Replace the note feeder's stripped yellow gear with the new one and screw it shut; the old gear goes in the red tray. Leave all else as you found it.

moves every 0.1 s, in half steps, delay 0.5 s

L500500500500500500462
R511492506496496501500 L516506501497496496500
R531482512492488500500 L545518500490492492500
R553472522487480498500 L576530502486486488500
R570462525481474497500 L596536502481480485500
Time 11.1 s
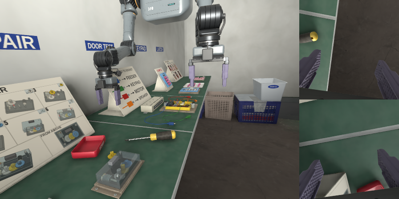C515 R444555439500600500592500461094e464486526 L546530386500600500592500460094e574483472

R575456529477472498500 L606538502478478482500
R577454530477472498500 L608536502476480482500
R577454530479470498500 L609532504474482482500
R579454528479470498500 L609528508474484481500
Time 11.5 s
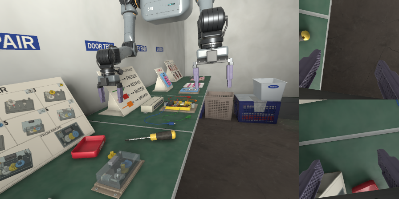C515 R449552441500600496594498466094e466487530 L553533386504600495593494465092e577484474

R579454528477470498500 L610522510472486481500
R579454530477470498500 L610516514470490483500
R579454530479472498500 L607508518468494484500
R577454530479472498500 L608502522464498484500
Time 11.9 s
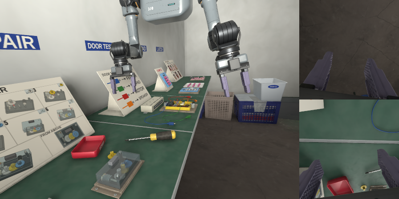C515 R465542447504598480599493488094e474491546 L576541387519596481596477482056e593487482

R577454530479470498500 L603496529463504487500
R579454532479470498500 L593490541462512491500
R579454532477472498500 L575484553465520497500
R577454532477472498500 L555482563468530504500
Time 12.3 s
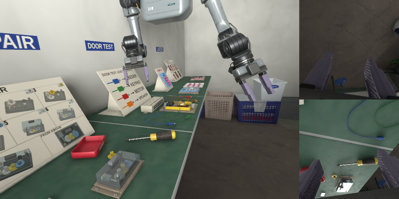C515 R482531454512593465599492512094e482490561 L601545390534586463593462498056e612485491

R568458528481474497500 L529482576476536513500
R559466521485478499500 L509484588485538519500
R539478513489486498500 L492484595497538525500
R513492506 L479488604506536529500e560392550
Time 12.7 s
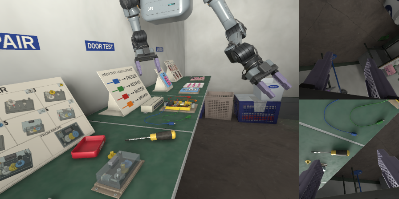C515 R500521461522586454594495535094e486488573 L622544397538569439589455505056e631477506

L478488598511530526500
L479492583515524524500e525430534
L479494573514520522500e476480576
L481492573514518520500e441512599
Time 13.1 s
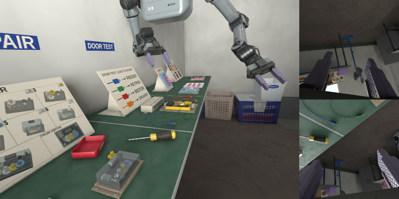C515 R514513466531579448586500552094e481486581 L627540415512562422593465487056e646461527

L482492575514516520500e439516585
L489494551511512514500e461510550
L497498519505506505500e483506517
L498500500
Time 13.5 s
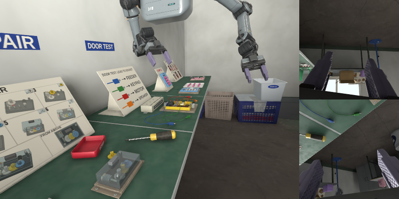C515 R515512467532579447585500552094e482486583 L622537435483568429592486464056e656440536

hold
hold
hold
L500502500
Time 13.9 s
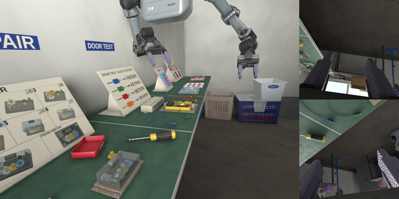C515 R515512467532579448585500552094e482486583 L619536449468571437589500455056e644442554

R500508500e500510498 L500508500e500508500
R500522500e500524498 L500522500e500522500
R500534500e500536500 L500534500e500534500
R500544500e498540500 L500544500e500542498
R500550500e496540501 L500550500e499546496
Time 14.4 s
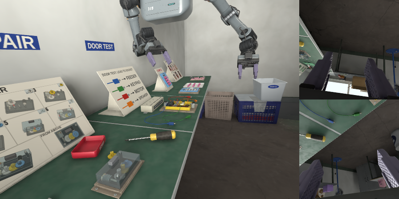C515 R515512467532579447585500552094e482486583 L619536448468571437589500454056e644443554

R500546500e496540501 L500546500e500544498
R500540500e500540500 L500540500e500540500
R500538500e502540500 L502538500e500540500
R500538500e500540500 L502540500e500540500
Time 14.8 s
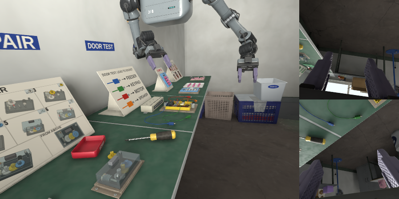C515 R515518467532579447585500552094e481490583 L619542448468571437589500454056e644447554

R500540500e500540500 L500542500e500540500
R500540500e500540500 L500538500e500540500
R500542500e500540500 L500540500e500540500
R500540500e500540500 L500540500e500540500
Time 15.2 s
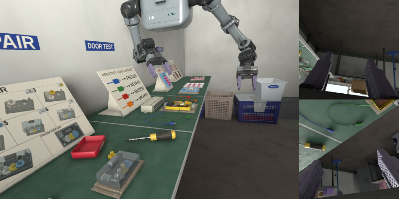C515 R515528467532579447585500552094e481499583 L619552448468571437589500454056e644457553

R500538500e502540500 L500538500e500538502
R500530500e504540499 L500530500e501534504
R500516500e506530497 L500516500e503522504
Re504512497
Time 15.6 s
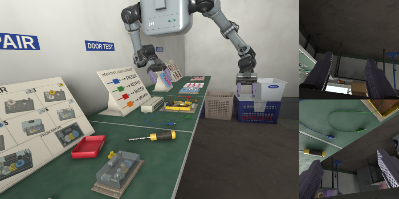C515 R515537467532579447585500552094e481508583 L619561448468571437589500454056e644466553

hold
hold
hold
hold
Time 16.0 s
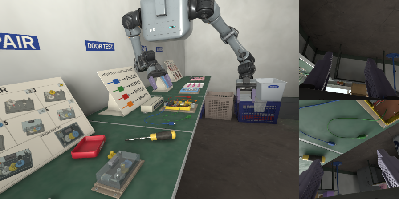C515 R515545467532579447585500552094e481517583 L619568448468571437589500454056e644475554

B500500498
B500502493
B499504485
L502500500 B498507475
B498509466
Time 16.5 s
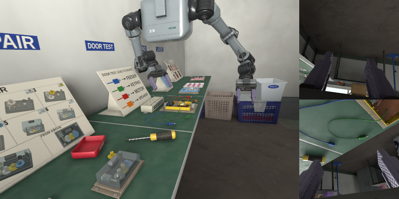C515 R515545467532579448585500552094e482519582 L619568448468571437589500454056e644475554

B498511459
B498513452
B498515445
B497517438
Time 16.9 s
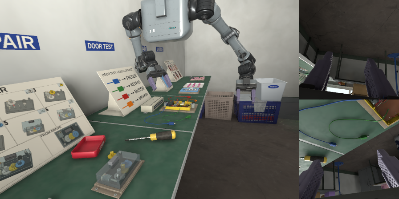C515 R513545467531579447586500550094e484519583 L618568446466571438588500452056e645475551

B497518433
B497519429
B497520426
B497521423
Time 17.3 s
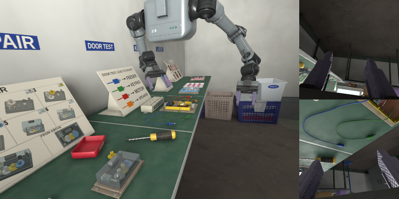C515 R509545468524579443592500539094e494519588 L610568435459571442581500442056e650475536

B497521421
B497522419
B497522420
B497521422
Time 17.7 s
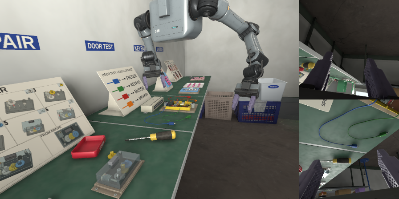C515 R503545472513579440598500520094e512518592 L595568419448571452568500427056e655475509

B497520424
B497519427
B497519431
B497518435
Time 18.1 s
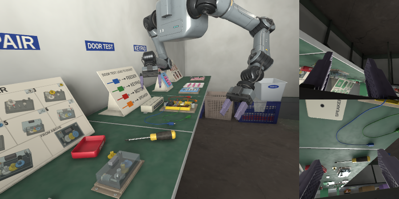C515 R497545478497579438600500495094e535518592 L573568404438571466548500412056e653475477

B497516441
B497513448
B498511455
B498510462
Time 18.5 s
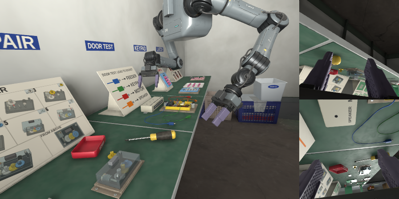C515 R492545485483579441596500472094e556518587 L549568395432571481526500403056e643475448

B498508471
B498504479
B499501488
hold
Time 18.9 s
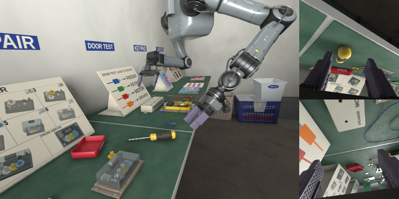C515 R489545491472579445589500455094e571519580 L529568392429571494508500400056e632475427

R500500500
hold
hold
hold
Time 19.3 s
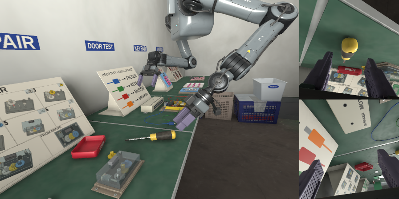C515 R489545495467579448584500446094e578519575 L518568392429571501498500400056e624475417

L492508500501500514496e499526529
L482514499500498531500e494552554
L480518502501498536500e487554547
L480518502501500536500
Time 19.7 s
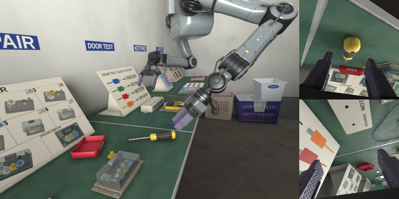C515 R489545495467579448584500446094e578519576 L518568393429571502498500400056e623475417

L481516497500498535500
L481514497500498535500
L480514500500500533500
L480514500500500531500
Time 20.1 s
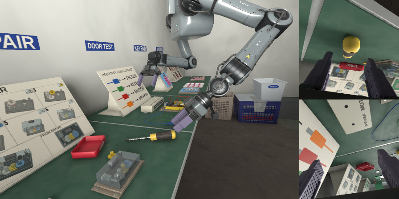C515 R489545495467579448584500446094e578519576 L516570393422562501498500400056e623481423

L479512498501498528500
L478512500501498524500
L474510501500500520500
L473508499501500516500
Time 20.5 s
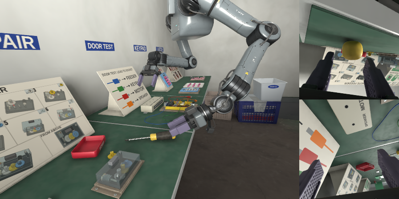C515 R489545495467579448584500446094e578519576 L511574393408539501499500400052e618491428

L484504499
hold
hold
L502500500500500500460
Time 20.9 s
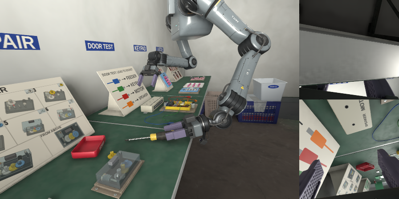C515 R489545495467579448584500446094e578519576 L507576393402518500500500400052e609500428

L500500498498500500460
L498500500500500500460
L500500500
L500500500500500500500
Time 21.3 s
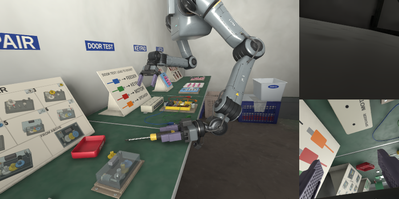C515 R488545495467579448584500446094e578519576 L503577393401511500500500400052e605503428

L500500500500500500461
hold
hold
hold
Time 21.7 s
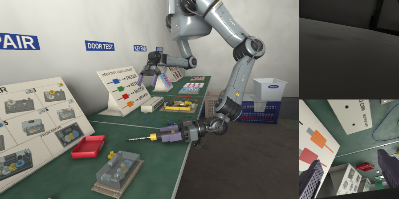C515 R489545495467579448584500446094e578519576 L503577393401511500500500400052e605503428

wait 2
L512500500
L520500500500500500514
L516500499
L506500499
hold
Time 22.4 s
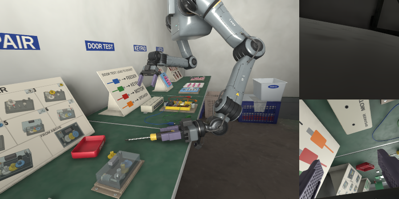C515 R489545495467579448584500446094e578519576 L503577393401511500500500400035e605503428

hold
hold
hold
hold
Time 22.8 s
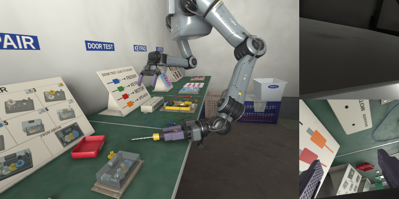C515 R489545495467579448584500446094e578519576 L506577393401511500500500400035e606502428

L488500500
L480500500500500500460
L484500501500502500460
L496500501500502500460
hold
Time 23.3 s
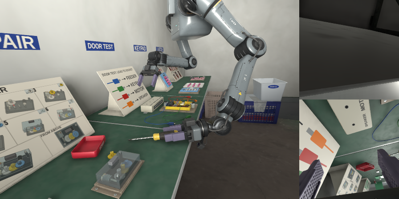C515 R489545495467579448584500446094e578519576 L506577393401511500500500400049e606502428

L500500500500500500460
hold
hold
hold
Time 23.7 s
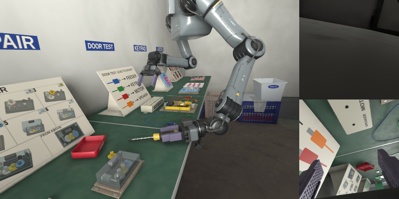C515 R488545496467579448584500446094e578519576 L503577393401511501499500400049e605503427

L498480500499500494500
L498456498499500486500
L497438493500500478500
L493430487499500474500
L488430482498500470500
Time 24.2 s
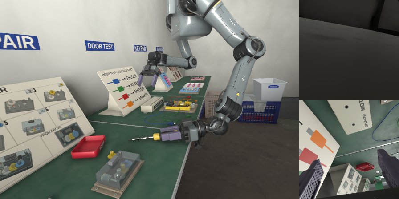C515 R489545495467579448584500446094e578519576 L503577393401511501499500400035e605503427

L486434478500500469500
L481438475500500469500e514464467
L479442474494504467500e501482471
L477444474463522466500e485504472
